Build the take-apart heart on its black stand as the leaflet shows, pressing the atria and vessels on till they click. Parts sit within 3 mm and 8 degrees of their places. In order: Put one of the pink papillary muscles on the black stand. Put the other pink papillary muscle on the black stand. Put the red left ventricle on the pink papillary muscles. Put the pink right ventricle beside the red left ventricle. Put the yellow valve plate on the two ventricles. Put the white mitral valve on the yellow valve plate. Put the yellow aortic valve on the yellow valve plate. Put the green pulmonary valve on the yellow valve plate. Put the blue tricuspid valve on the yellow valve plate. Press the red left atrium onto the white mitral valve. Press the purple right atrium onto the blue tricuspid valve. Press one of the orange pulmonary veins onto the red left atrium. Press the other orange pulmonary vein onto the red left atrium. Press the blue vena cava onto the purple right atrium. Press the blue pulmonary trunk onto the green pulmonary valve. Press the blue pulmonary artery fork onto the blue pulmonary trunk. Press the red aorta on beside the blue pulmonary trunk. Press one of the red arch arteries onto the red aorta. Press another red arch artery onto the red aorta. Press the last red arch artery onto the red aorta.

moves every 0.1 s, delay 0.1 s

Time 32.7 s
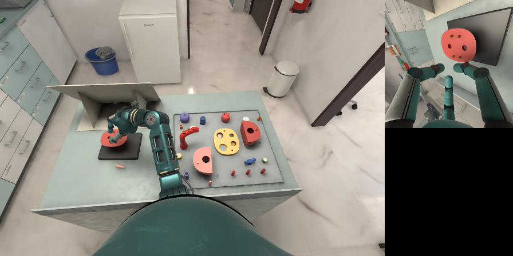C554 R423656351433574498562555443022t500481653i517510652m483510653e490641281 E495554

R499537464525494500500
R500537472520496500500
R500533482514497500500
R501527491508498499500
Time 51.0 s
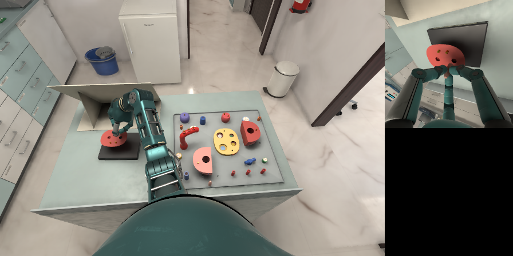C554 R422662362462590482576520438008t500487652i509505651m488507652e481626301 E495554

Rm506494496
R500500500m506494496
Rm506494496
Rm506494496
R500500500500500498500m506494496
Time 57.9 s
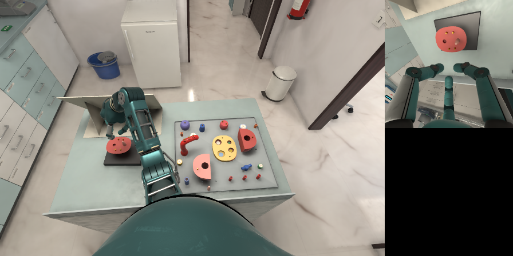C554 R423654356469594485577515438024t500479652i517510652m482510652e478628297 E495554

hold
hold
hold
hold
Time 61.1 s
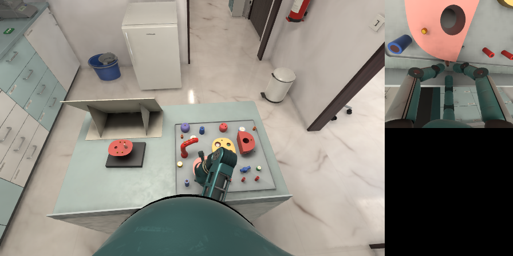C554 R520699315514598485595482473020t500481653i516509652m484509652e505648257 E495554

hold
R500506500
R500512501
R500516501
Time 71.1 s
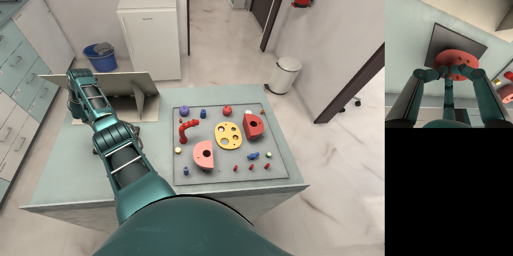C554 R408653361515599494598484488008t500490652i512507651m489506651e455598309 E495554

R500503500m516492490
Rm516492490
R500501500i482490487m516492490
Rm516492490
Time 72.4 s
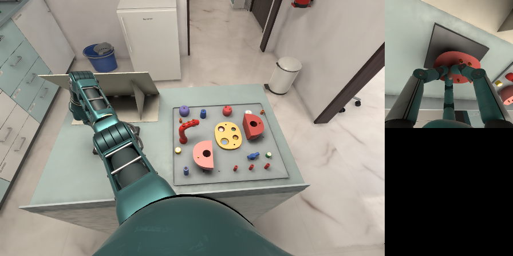C554 R408655361515599494598485488008t500490652i512507651m489506651e455598309 E495554

Rm516492490
Rm516492490
Rt500509495i486492492m513494493
Rt500503499i495497498m504498498
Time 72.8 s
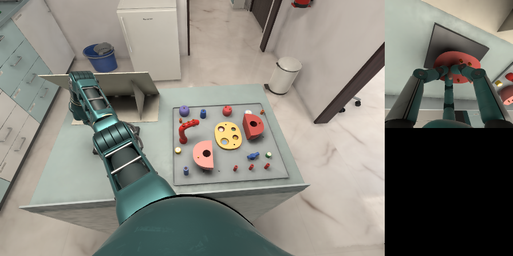C554 R408655361515599494598484488008t500490652i512507651m489506651e455598309 E495554

Rt500499500i501500500m499500500
Rt500499500
Rt500498500i501501500m499501500
Rt500498500i502501500m498501500
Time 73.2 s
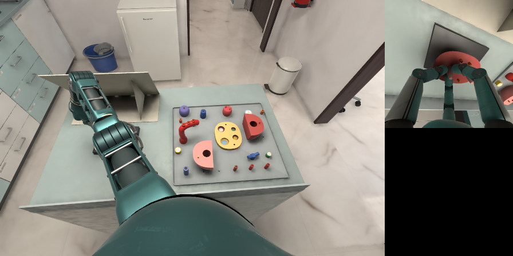C554 R408655361515599494598484488011t500488652i513508652m487507652e455598309 E495554

Rt500492500i505503500m495503500
Ri506503500m494503500
Rt500494500i504502500m496502500
Rt500496501i501501501m498501501
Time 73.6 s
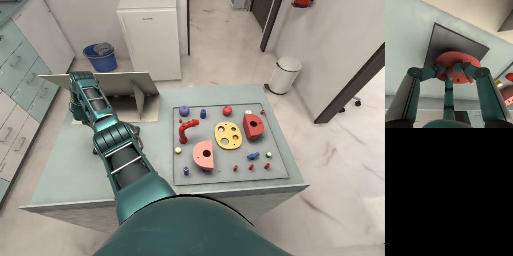C554 R408655361515599493598484488023t500481652i518510652m483510652e455598309 E495554

hold
Rt500497501
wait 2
R500492500
R500484500t500495501i502501500m498501500
R504475498t500492500i507504500m493504500
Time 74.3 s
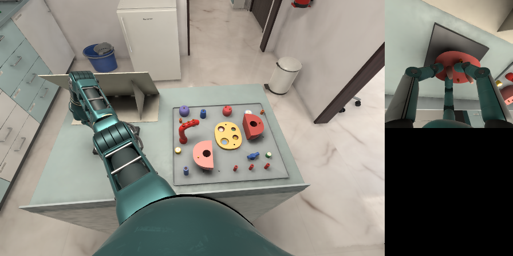C554 R408654361515599494598484488027t500478653i518511653m482511652e455598309 E495554

R510471495t500488500i512507500m488507500
R526473493501500501500t500485499i515509500m485509500
R542479492503500501500t500484500i516509500m484509500
R556484497506500502500t500483500i516509500m484509500
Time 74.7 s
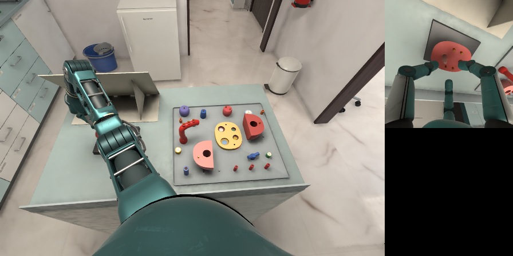C554 R413643360514599495598486488051t500465653i529517653m471517653e458603308 E495554

R563486504509499504500t500483500i516509500m484509500
R566488511512498505500
R565490516515497505500
R564492518517496504500
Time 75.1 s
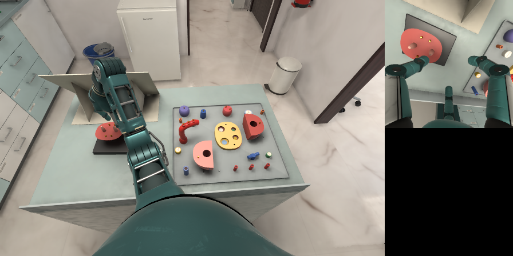C554 R437637361508599508599493488093t500445653i547527653m453527653e472617306 E495554

R564493518518496503500
R564495517519495501500
R565496515519494498500
R565497512520492495500
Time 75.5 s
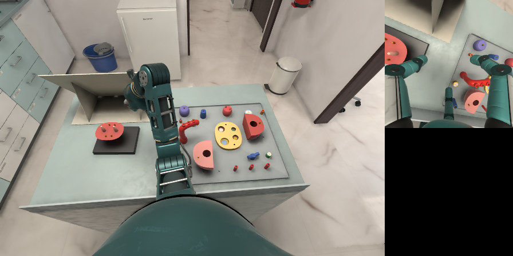C554 R463633369501594534600501493097t500443653i549528653m451528653e489626302 E495554

R565498509520491493500
R565500505520491490500
R566501503520491487500
R566502500519490483500
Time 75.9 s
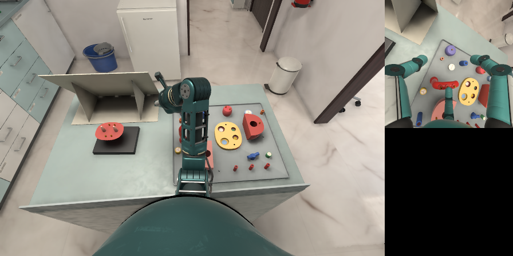C554 R491632374503580560600492505097t500443653i549528653m451528653e504633295 E495554

R565502497517490480500
R565503494515490476500
R564505491513490473500
R563505489509491470500
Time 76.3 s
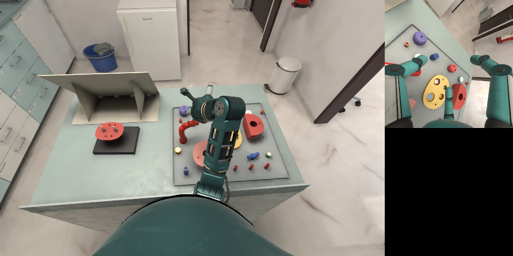C554 R519633373512560579592463514097t500443653i549528653m451528653e514638285 E495554

R563506487505491467500
R561507486501491465500
R557508486497491465500
R552509487492492465500
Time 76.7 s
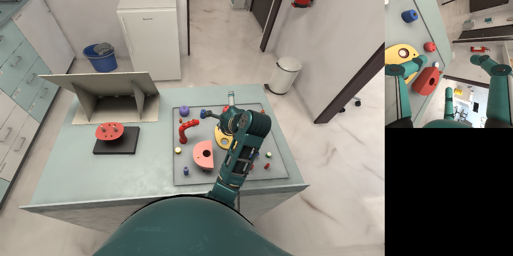C554 R545635368523544587563425521097t500443653i549528653m451528653e519640279 E495554

R548510488488492466500
R542510490484491468500
R537510492480490470500
R531512496477489474500
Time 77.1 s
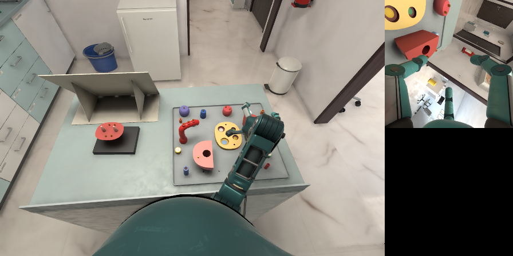C554 R566639363532543584518410539097t500443653i549528653m451528653e522639278 E495554

R525514501474488477500
R517516507471486482500
R508517514470485486500
R499521522469485493500
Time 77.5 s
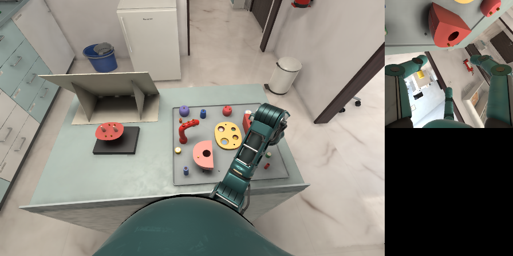C554 R577645362534561572481430568097t500443653i549528653m451528653e525635286 E495554

R491524528469486499500
R489519524473490504500
R492513516478495508500
R495508509482498509500
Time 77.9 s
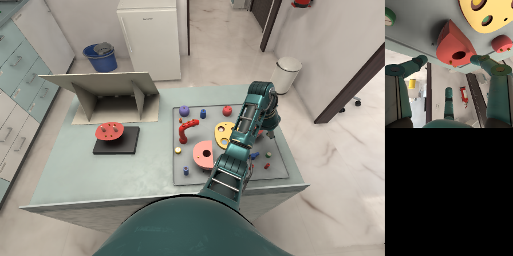C554 R575655371524585546463464585097t500443653i549528653m451528653e528621302 E495554

R497505505484499509500
R498503503488500507500
hold
hold
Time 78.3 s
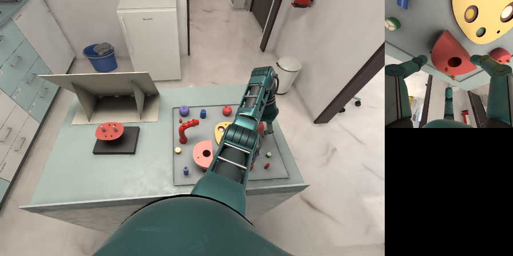C554 R574658373513595527464479591097t500443653i549528653m451528653e532603315 E495554

hold
R500501499
R499504499
R499508499
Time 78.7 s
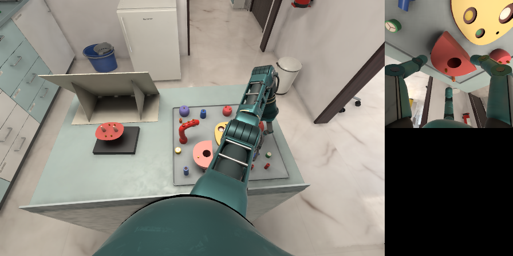C554 R573658373512596525465481592097t500443653i549528653m451528653e533602315 E495554

R499513500501499500500
R499515500
R499515499500500500500
R499514499
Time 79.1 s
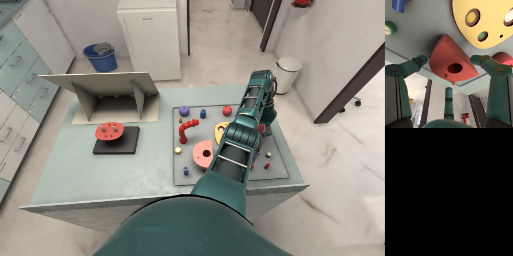C554 R573663373512596526464480591097t500443653i549528653m451528653e532604314 E495554

R500512500
R500509500
R500505500
R500502500
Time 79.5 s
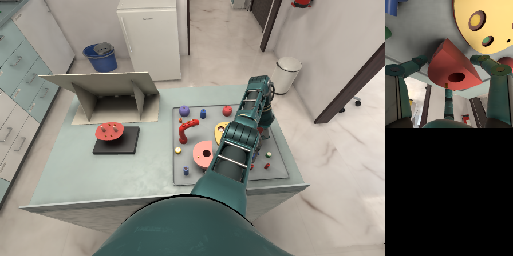C554 R573668373512596525464480591097t500443653i549528653m451528653e532604314 E495554

hold
Rt500503500i498499500m502499500
Rt500509500i493496500m507496500
Rt500512500i490494500m510494500
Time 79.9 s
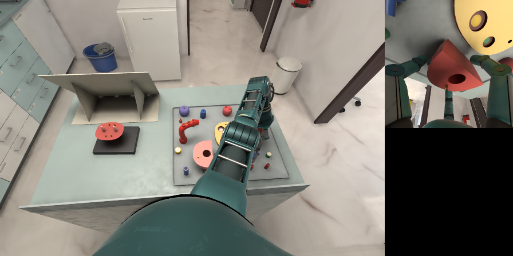C554 R573669373512596525464480591097t500443653i549528653m451528653e532603314 E495554

Rt500511500i490494500m510494500
Rt500511500i490494500m510494500
Rt500504499i493496499m507496499
Rt500515496i479488494m521488494
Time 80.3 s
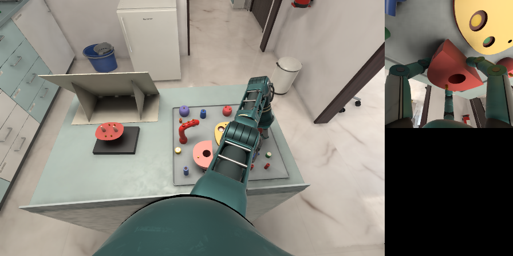C554 R573668373512596525464480591078t500454653i542524653m458524653e532603315 E495554

Rt500525492i467481487m533481487
Rt500528492i464480486m535480486
hold
Rt500526492
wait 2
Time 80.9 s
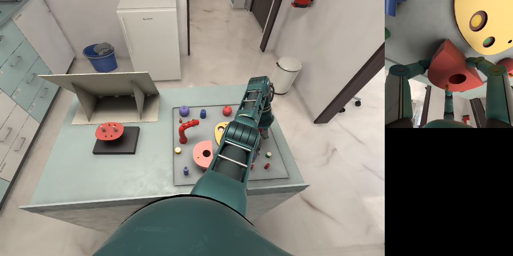C554 R573669373512596525464480591075t500456652i541524653m460523652e532603314 E495554

R500495500
R500490500
R500486500
R500485499
R499489499
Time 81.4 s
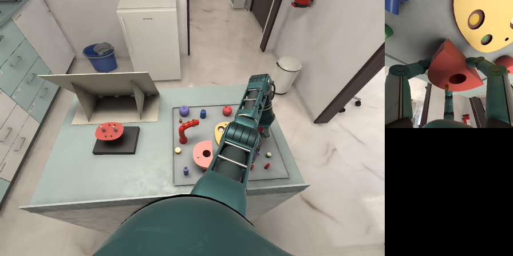C554 R573666372512596525464480591075t500456652i541524653m460523652e532604314 E495554

hold
hold
R500499500
R500497500m535482487
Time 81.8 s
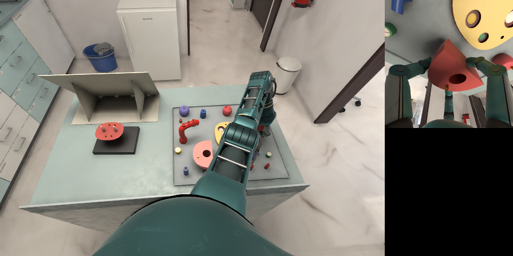C554 R573663372512596525464481591075t500456652i541524653m460523652e532604314 E495554

R499492501499498500500m535482487
R497486503498495499500m535482487
R487483508496490499500m535482487
R475483513495486499500m535482487
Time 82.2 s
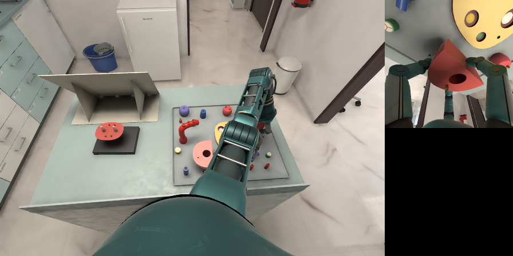C554 R572660373512596524460483590075t500456652i541524653m460523652e532603315 E495554

R462483517494481498500m535482487
R454484519493477498500m535482487
R446483519492473498500m535482487
R442483518492471498500m535482487
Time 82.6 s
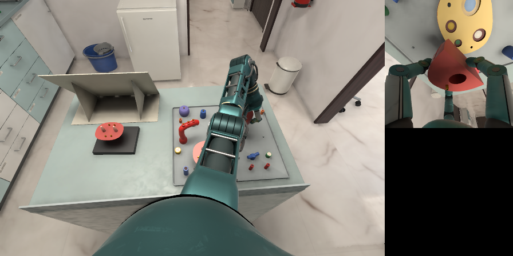C554 R556653380508598517435492576075t500456652i541524653m460523652e523600319 E495554

R438484515493469498500m535482487
R438485512493468499500i464480485m535482487
R438486507493467500500m535482487
R438486504493466500500m535483487
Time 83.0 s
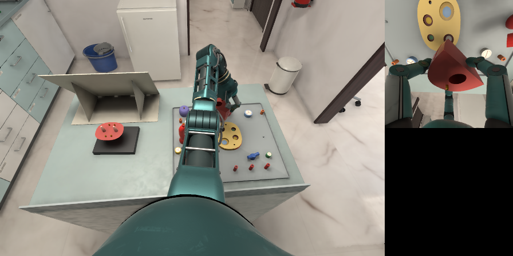C554 R530647386504600509408500539075t500456652i541524653m460523652e508600323 E495554

R439487500494465501500i464480486m535483487
R439487497494465502500i464480486m535483487
R441488493494465503500i464480485m535483487
R443489490495465503500i464480485m535483487
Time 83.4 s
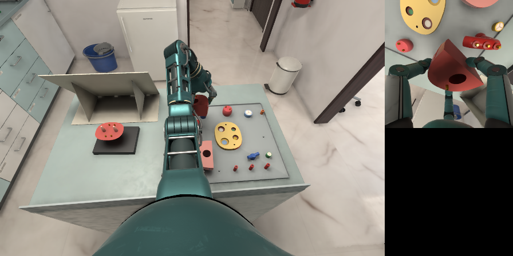C554 R504642386500600501401501490075t500456652i541524653m460523652e494603321 E495554

R444490486496464504500i464480485m535483487
R445490484496464504500i464480485m535483487
R446491481495465505500i464480485m535483487
R446492479496465506500i464480485m536483487
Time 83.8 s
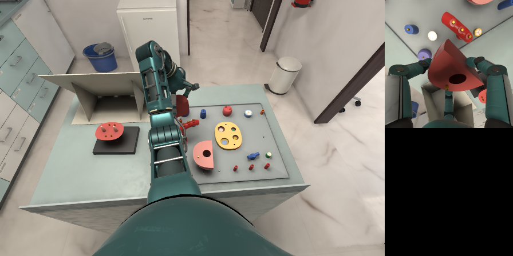C554 R483638381498600494415495447075t500456652i541524653m460523652e484608316 E495554

R446493477496465507500i464480485m536483487
R445493476497465507500i464480485m536483487
R443494475497465508500i464480485m536483487
R442496476497466508500i464480485m536484487
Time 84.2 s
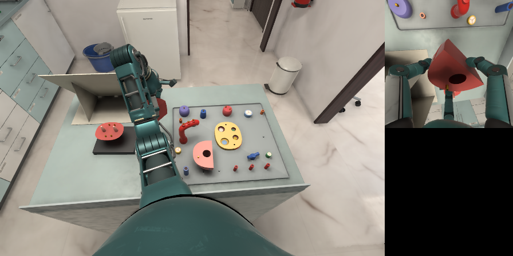C554 R457635370494599486459485410075t500456652i541524653m460523652e475612311 E495554

R440497478498468508500i464480485m536484487
R439498481498471508500i464481485m536484487
R438501486498475508500i464481485m536484487
R438503491499478508500i464481485m536484487
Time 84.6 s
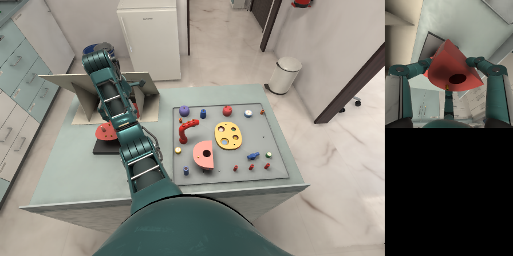C554 R432635361491597479505480402075t500456652i541524652m460523652e467611308 E495554

R442505497499483506500i464481486m536484487
R449507503500488505500i464481486m536484487
R463513507500493503500i464481485m536484487
R478519509i464481485m536484487
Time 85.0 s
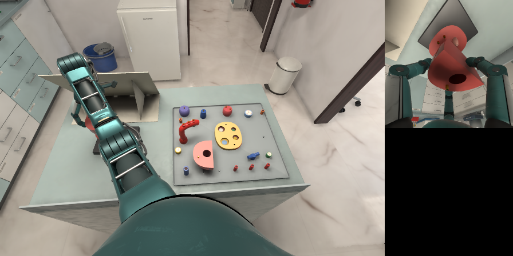C554 R409638360490596476529480407075t500456652i541524653m460523652e457604307 E495554

R492519508i464481485m536484487
R500515507501501501500t500525493i464481486m536484487
R503509504i464481486m536484487
Ri464481485m536485487
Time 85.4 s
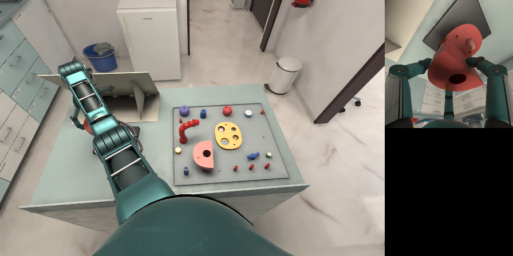C554 R405645362489596476531480407075t500456652i541524653m460523652e455600308 E495554

Ri463481485m536485487
Ri463481485m536485487
Ri463481485m536485487
R500500501i463481485m536485487
R500501501i463481485m536485487
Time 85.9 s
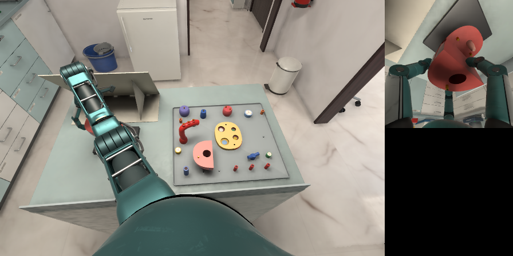C554 R405646363489596476530480407075t500456652i541524652m460523652e455601308 E495554

R501501501499501501500i463481485m536485487
R501501500i463481485m536485487
R501502500500500500500i463481485m536485487
R500502499i463481485m536485487
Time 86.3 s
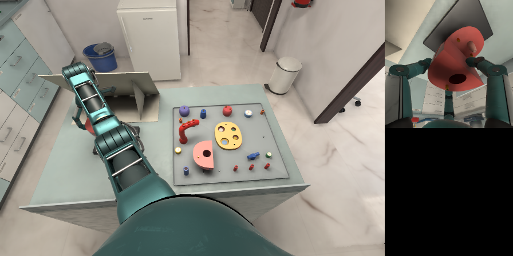C554 R405647363488596475530480407075t500456652i541524652m460523652e456600308 E495554

Ri463481485m537485487
R500501500i463481485m536485487
Ri463481485m536485487
Ri463481485m536485487
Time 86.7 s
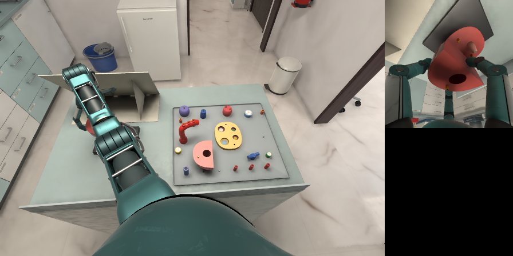C554 R405648363488596476530480407075t500456652i541524652m460523652e456601308 E495554

Ri463481485m536485487
R500500500i463481485m537485487
R500502500i463481485m537485487
R500503500i463481485m537485487
R500503500i463481485m537485487
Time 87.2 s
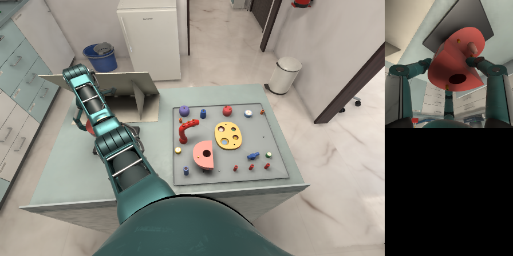C554 R405648363488596476530480407075t500456652i541524652m460523652e455601308 E495554

Ri462481484m537486487
Ri462480484m537486487
Ri462481484m537486487
Ri463481485m537486487
R500500500t500519495i471485490m528488492
Rt500506499i490495499m510496499
Rt500499500i501500500m499500500
Rt500499500
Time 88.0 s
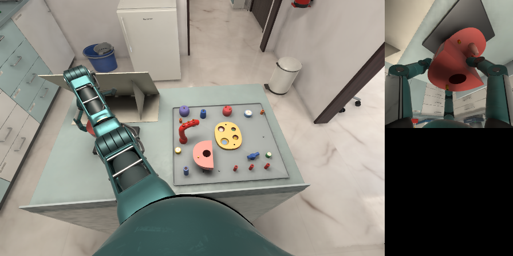C554 R405649363488596476530480407078t500455652i542524653m459524652e455601308 E495554

Rt500499500i501501500m499501500
Rt500498500i501501500m499501500
Rt500493500i504502500m496502500
Rt500491500i507504500m493504500
Ri505503500m495503500
Ri502501500
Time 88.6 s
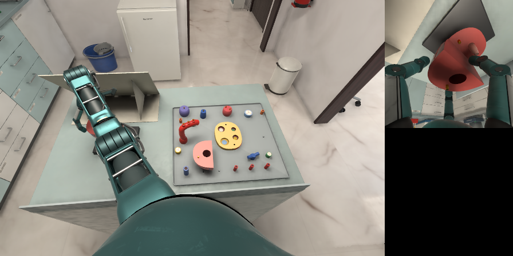C554 R405649363488596476530480407092t500446652i548528653m453527652e455601308 E495554

hold
hold
R500492500
R500484500
R500475499
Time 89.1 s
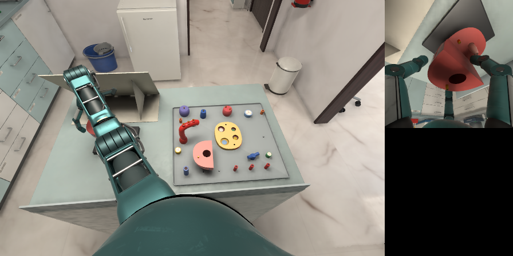C554 R405648363488596475530480407095t500444652i549528653m452528652e455601308 E495554

R501472495
R501477489
R501486485
R501494488
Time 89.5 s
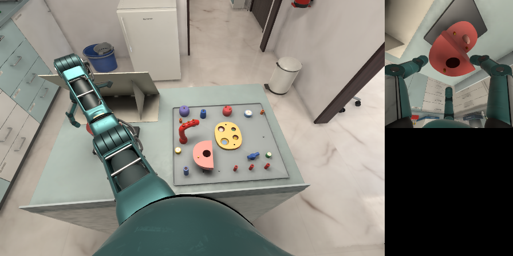C554 R405638361488596476530481407095t500444652i549528653m452528652e455600308 E495554

hold
hold
hold
hold
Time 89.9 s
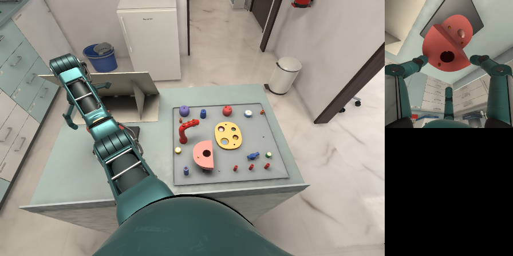C554 R406637358488596476530480407095t500444652i549528653m452528652e455602307 E495554

R500496500e500496501
R500490500e500490500
R500483500e500483500
R500478500e500478500
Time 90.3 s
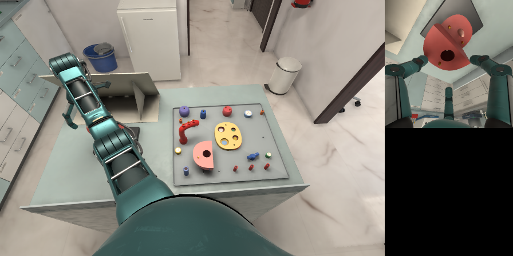C554 R406636358488596476530480407095t500444652i549528653m452528652e455602307 E495554

R500473500e499475501
R500473500e499476501
R500477500e500479500
R500480500e500480500
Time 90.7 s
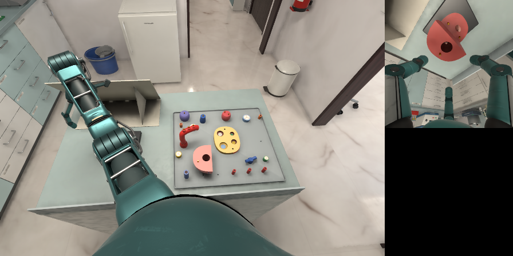C554 R405635358488596476530480407095t500444652i549528653m452528652e454601307 E495554

R500480500e500480500
R500480500e500480500
R500481500e500480500
R500480500e500480500
